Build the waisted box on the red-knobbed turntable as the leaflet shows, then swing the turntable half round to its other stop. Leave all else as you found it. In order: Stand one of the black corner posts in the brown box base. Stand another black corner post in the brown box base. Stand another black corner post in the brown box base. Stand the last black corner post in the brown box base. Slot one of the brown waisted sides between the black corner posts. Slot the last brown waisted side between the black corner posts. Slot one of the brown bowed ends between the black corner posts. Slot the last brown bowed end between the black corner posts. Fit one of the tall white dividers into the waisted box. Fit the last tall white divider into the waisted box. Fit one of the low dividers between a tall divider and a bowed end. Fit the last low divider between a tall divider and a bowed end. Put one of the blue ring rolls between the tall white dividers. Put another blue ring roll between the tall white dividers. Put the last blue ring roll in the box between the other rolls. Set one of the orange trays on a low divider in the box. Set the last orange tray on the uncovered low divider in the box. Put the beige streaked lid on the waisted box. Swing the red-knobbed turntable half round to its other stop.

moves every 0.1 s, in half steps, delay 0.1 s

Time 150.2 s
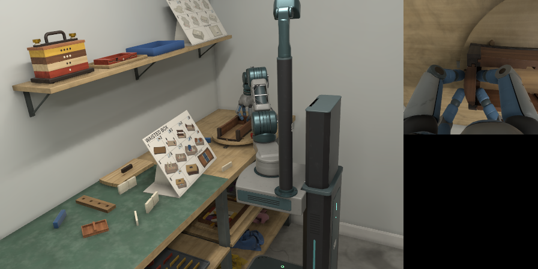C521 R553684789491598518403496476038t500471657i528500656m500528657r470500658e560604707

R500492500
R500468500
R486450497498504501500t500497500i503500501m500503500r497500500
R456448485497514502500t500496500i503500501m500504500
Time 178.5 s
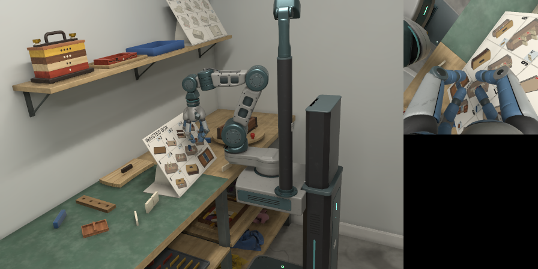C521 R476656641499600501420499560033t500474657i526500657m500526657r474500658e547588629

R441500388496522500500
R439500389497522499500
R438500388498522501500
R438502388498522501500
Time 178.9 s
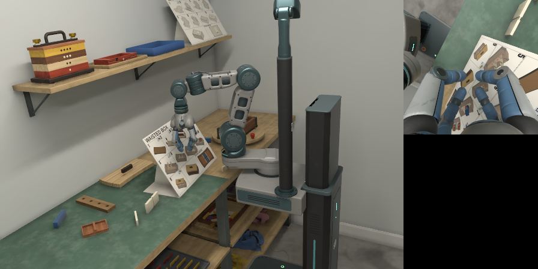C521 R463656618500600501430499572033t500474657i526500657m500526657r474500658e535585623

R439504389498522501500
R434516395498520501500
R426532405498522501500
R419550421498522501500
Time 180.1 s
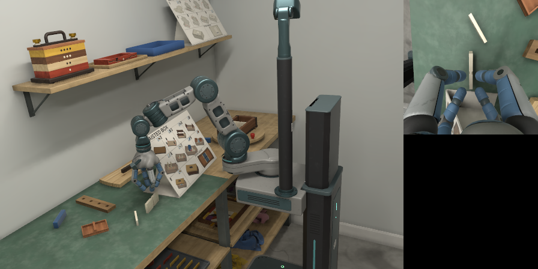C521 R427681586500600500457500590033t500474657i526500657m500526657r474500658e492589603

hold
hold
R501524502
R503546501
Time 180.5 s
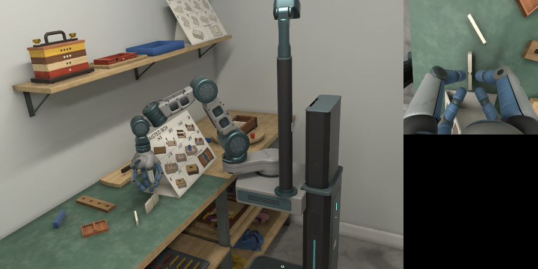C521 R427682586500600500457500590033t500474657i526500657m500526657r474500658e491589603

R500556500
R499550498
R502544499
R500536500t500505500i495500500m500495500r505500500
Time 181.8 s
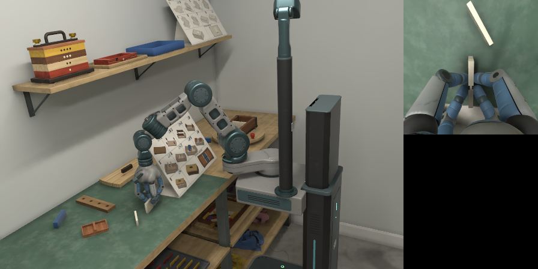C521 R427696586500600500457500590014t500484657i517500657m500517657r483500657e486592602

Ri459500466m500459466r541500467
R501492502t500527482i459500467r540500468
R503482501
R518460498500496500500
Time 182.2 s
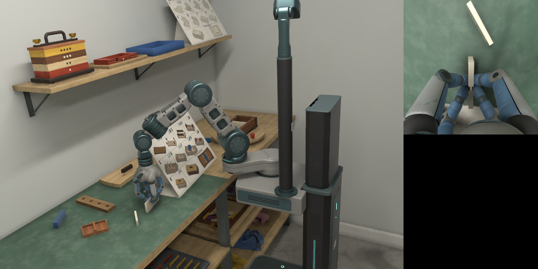C521 R427695586500600500457500590012t500485656i516500656m500516656r485500656e487591602

R538438493500492500500
R560418491500490500500
R575410492500488500500
R583408498502484499500
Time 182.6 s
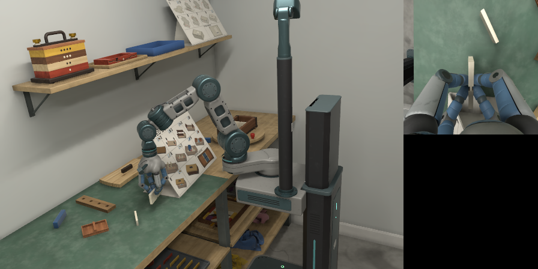C521 R439679584499600500451500587012t500485656i516500656m500516656r485500656e503585605

R587412508501482497500
R588420526501480497500
R589430546501478497500
R584446568501478497500e593512560
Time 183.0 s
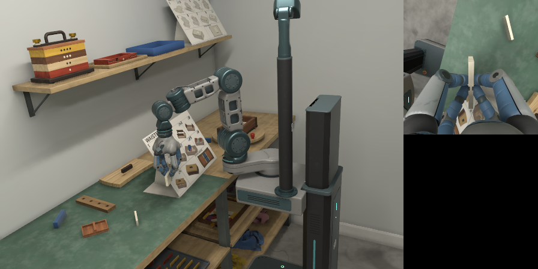C521 R455663588499600500440499580012t500485656i516500656m500516656r485500656e525583613

R575462588501478497500
R566480605501478497500
R559492612501476497500
R555500614501476497500
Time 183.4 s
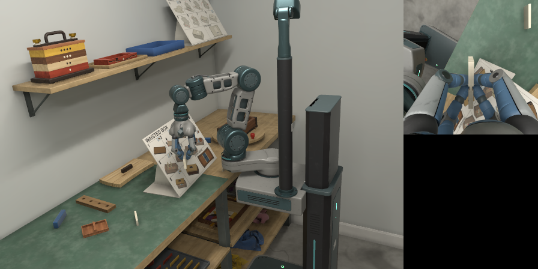C521 R470656606499600499428499569012t500485656i516500656m500516656r485500656e543588624

R554500615502478499500
R554500615502480499500
R554500615502478499500
R554500615501478497500
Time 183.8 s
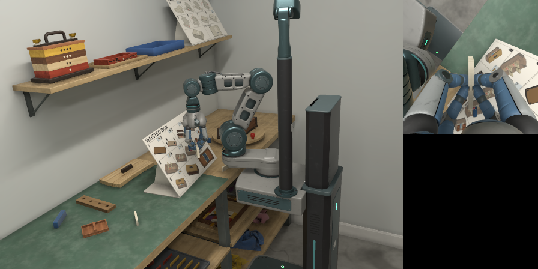C521 R481656630499600499418499557012t500485656i516500656m500516656r485500656e556593630

R554500615501478497500
R554500615502478499500
R554500615502478499500
R554500615502478499500
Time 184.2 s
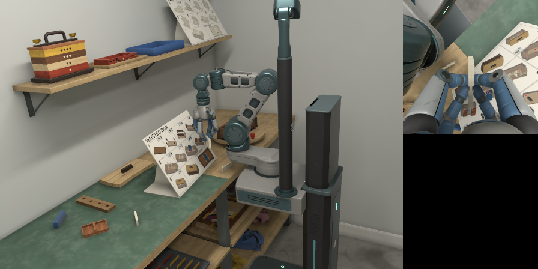C521 R493657654499600499410500543012t500485656i516500656m500516656r485500656e562593631

R554500615502478499500
R554500615502478499500
R554498615502478499500
R554500615502478499500
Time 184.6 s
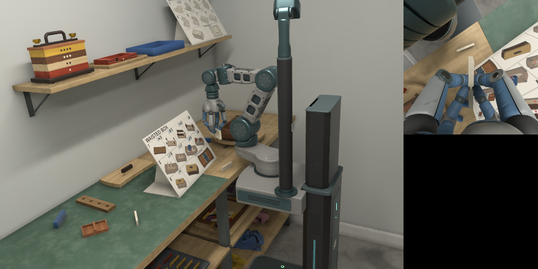C521 R504657677500600499404500528012t500485656i516500656m500516656r485500656e561589635

R552500616503478501500
R552502616504478500500
R552504616504478500500
R549508618502478499500
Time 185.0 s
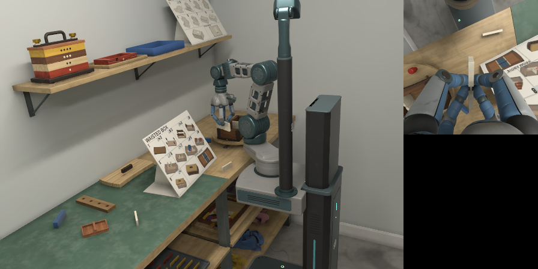C521 R515657701500600499401500512012t500485656i516500656m500516656r485500656e558584646

R547510619502478499500
R542516619502478499500
R538522620503478501500
R533528620503478501500
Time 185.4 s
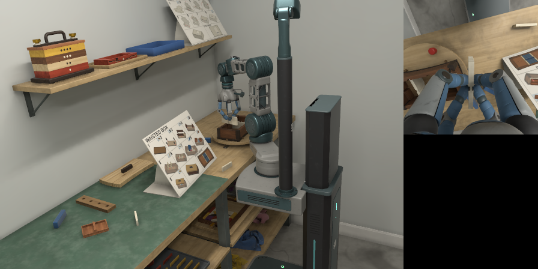C521 R525659725500600499400500495012t500485656i516500656m500516656r485500656e554583664

R531532619503480501500
R524534609503482501500
R520534593503484498500
R511534564503488498500
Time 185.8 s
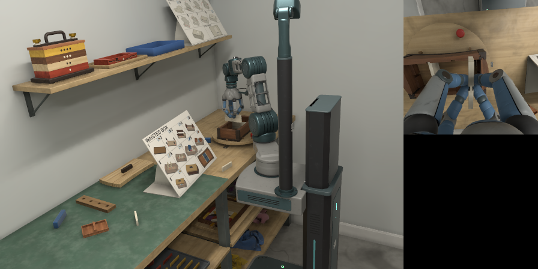C521 R531666749499600499402499481012t500485656i516500656m500516656r485500656e552588683

R506532536503494501500t500526483m501459466
R503520517
hold
hold
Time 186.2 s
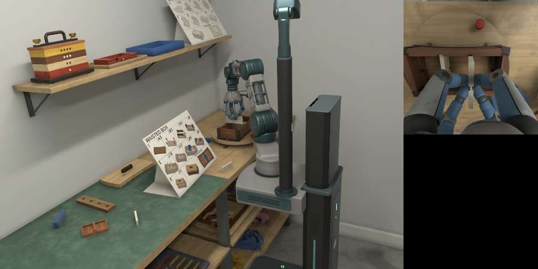C521 R532671756500600499403499477012t500485656i516500656m500516656r485500656e551590688

hold
hold
R504504500499498505500
R504506500
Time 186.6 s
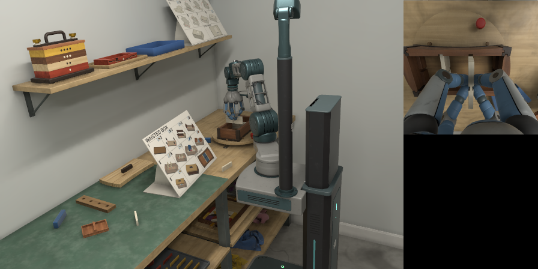C521 R532671756499600500403499477012t500485656i516500656m500516656r485500656e552590688

R504508500
R499510498
R499512498
R500512500
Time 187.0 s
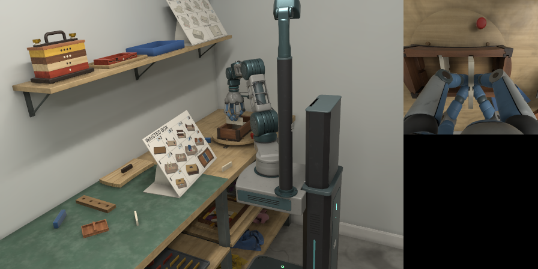C521 R532673755497600499403497476012t500485656i516500656m500516656r485500656e553591688

R500512500i459500466m501459465
R500512500
R500510500
R500510500
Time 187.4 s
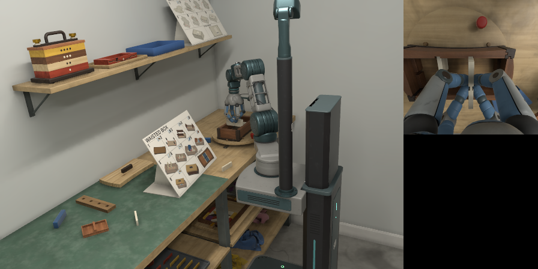C521 R532675755497600499403497476012t500485656i516500656m500516656r485500656e552591689

R500512500
R500512500
R500510500
R500510500
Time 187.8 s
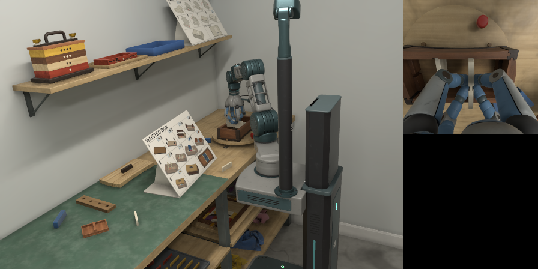C521 R532678755497600499403497476012t500485656i516500656m500516656r485500656e552591690

R500510500
R500510500m501459465
R500512500m501459465
R500512500m501459465
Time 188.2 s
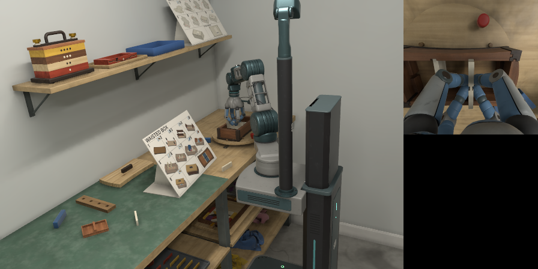C521 R532680755497600499403497476012t500485656i516500656m500516656r485500656e552592690

R500512500t500525483m501459465
R500510500m501459465
R500510500m501459465
R500510500m501459465
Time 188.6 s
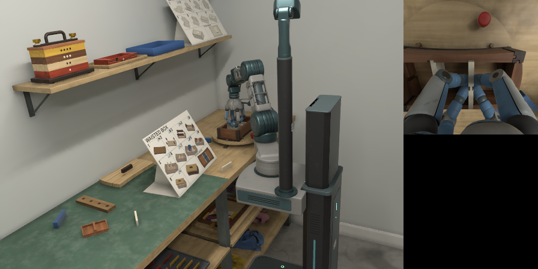C521 R532682755497600499403497476012t500485656i516500656m500516656r485500656e552592691

R501510502m501459465
R501510502m501459465
R502512499m501459465r539500469
R502510499m501459465
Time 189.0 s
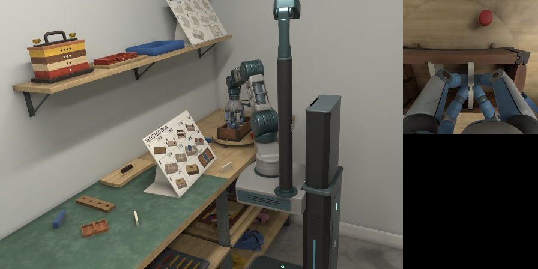C521 R532685756497600499403497476012t500485656i516500656m500516656r485500656e552593692

Rm501459465
Rm502459465
Rt501525484m502459465
Rm502459465
Rt500519488i467500476m501467475r531500478
Rt500507496i488500493m501488493r512500494
Rt500499500i501500500m500501500r499500500
Rt500497500i503500500m500503500r497500500
Rt500496500i504500500m500504500r496500500
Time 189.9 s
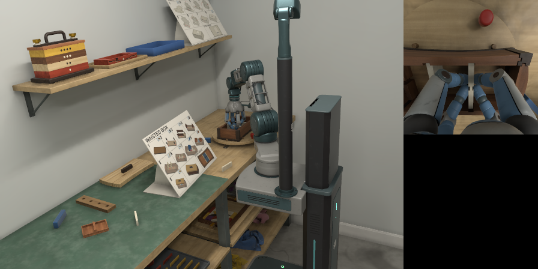C521 R533685756497600499403497477016t500483656i518500656m500518657r483500657e552593692

hold
Rt500498500r498500500
hold
R500494500t500498500i502500500m500502500r498500500
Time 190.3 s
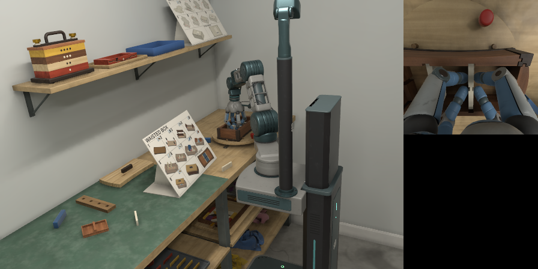C521 R533686756497600499403497477023t500479656i521500656m500521657r479500656e552593692

R500468500t500497501i502500501m500503501r497500501
R496444493t500497501i503500501m500503501r497500501
R483442464500504500500r497500501
R466454429498508501500m500502500
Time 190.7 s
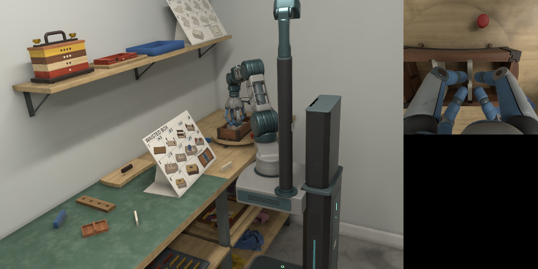C521 R531677753497600500403497478028t500476657i524500657m500524657r476500657e552590687

R453466404498510501500t500499500e503468423
R448476391499512498500i501500500e503472416
R445482386499512498500
R444486384497512499500t500499501
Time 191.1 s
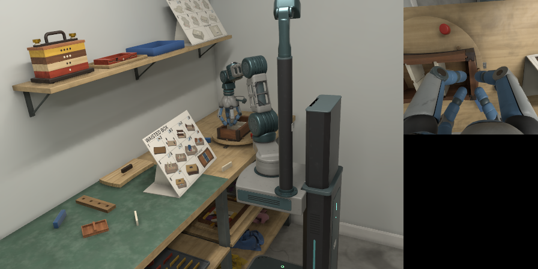C521 R521671731497600500401497486031t500475657i525500657m500525657r475500658e552584669

R444490384497512499500
R444492384497512499500
R443496383497512499500
R443498383497512499500
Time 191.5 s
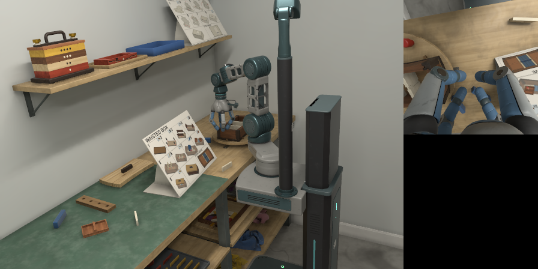C521 R509669707498600500400498495032t500474658i525500657m500525657r475500658e554583653

R444500384497512499500
R442500386497512499500
R442502386498512501500
R443502383498512501500
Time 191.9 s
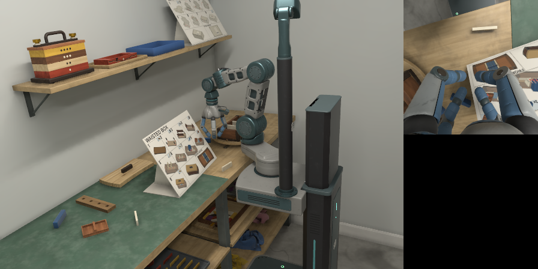C521 R495669680498600500400498505032t500474658i525500657m500525657r475500658e556585644

R443500383497514499500
R441500384499514498500
R441500384499512498500
R444502384497512499500
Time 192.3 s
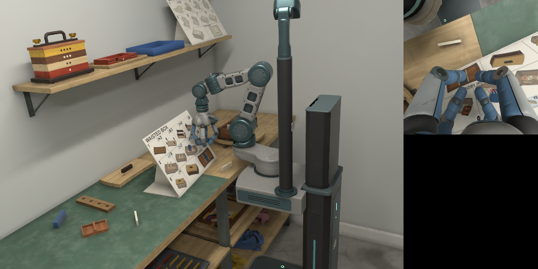C521 R484669659499600501401499513032t500474658i525500657m500525657r475500658e553587641

R443502387497512499500
R442500386498512501500
R441500384498512501500
R442500386498512501500
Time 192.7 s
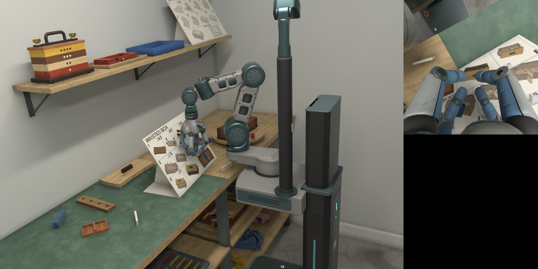C521 R472669635499600501403499522032t500474658i525500657m500525657r475500658e543586637

R440500387498512501500
R440500387498512501500
R442500386498512501500
R440502387498512501500
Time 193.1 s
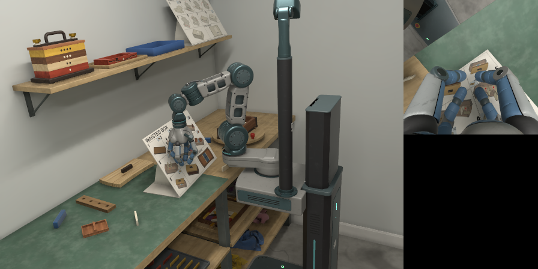C521 R460669611499600501405499531032t500474658i525500657m500525657r475500658e527583629

R437506389498512501500
R431510395500512500500
R423518401500512500500
R415526411498512501500
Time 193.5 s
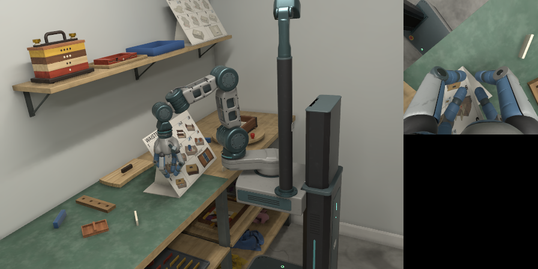C521 R443672586500600501409500541032t500474658i525500657m500525657r475500658e508584614

R406536424498512501500
R402542436498512501500
R406546450498510501500
R415544465499510503500
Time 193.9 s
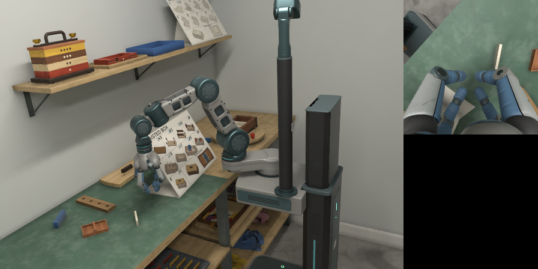C521 R426680573501600501412501547032t500474658i525500657m500525657r475500658e488592601

R436536480
R456524489499504503500
R475512497
hold
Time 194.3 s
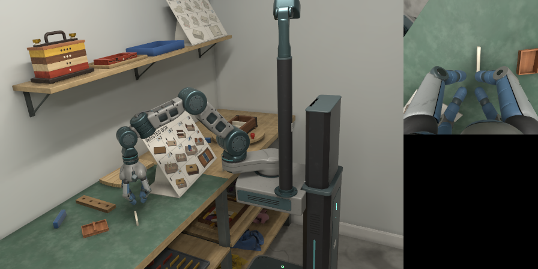C521 R416686570501600501414500551032t500474658i525500657m500525657r475500658e479598596

hold
hold
hold
R498508489
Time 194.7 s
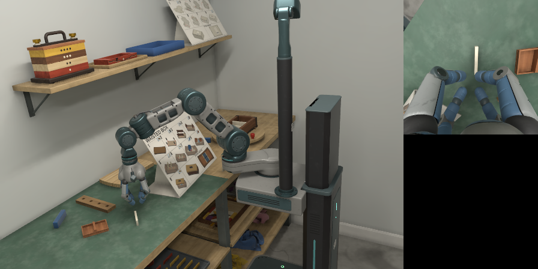C521 R416686570500600500414500551032t500474658i525500657m500525657r475500658e479598596

R498518473
R495534461
R493542458
R497544472
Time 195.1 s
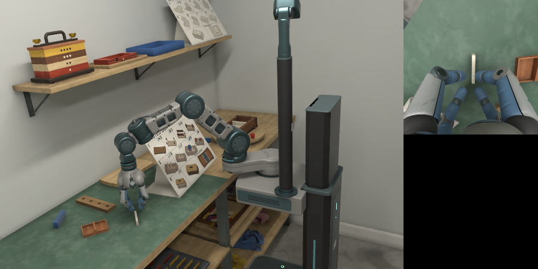C521 R415692563500600501414500551032t500474658i525500657m500525657r475500658e476602591

R499538487
R501532497
R500526500498500501500t500506500i496500500m500496500r505500500
R500516500
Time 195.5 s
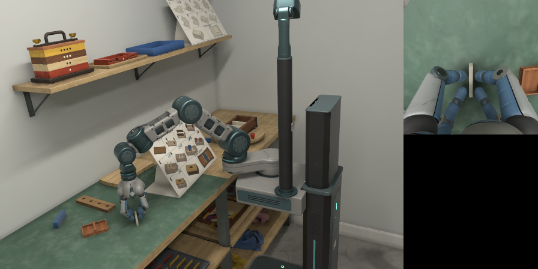C521 R414699561500600500414500551030t500476658i524500657m500524657r476500658e474605590

Rt500506500i496500500m500496500r505500500
Rt500506500i496500500m500495500r505500500
Rt500506500i496500500r505500500
Rt500506499i496500500m500495500r505500500
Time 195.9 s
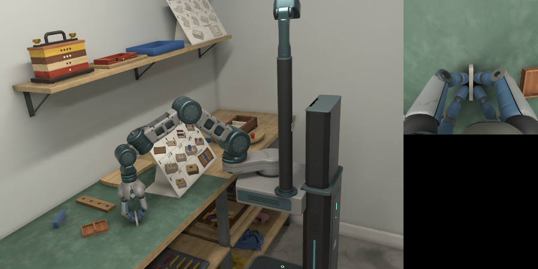C521 R414700561500600500414500551016t500484658i519500657m500519657r482500658e474605590

Rt500501499i501500500m500498500r506500500
Rt500504498i496500498m500496498r504500498
Rt500507496i490500495m500490495r509500495
Rt500511495i484500492m500485492r514500492
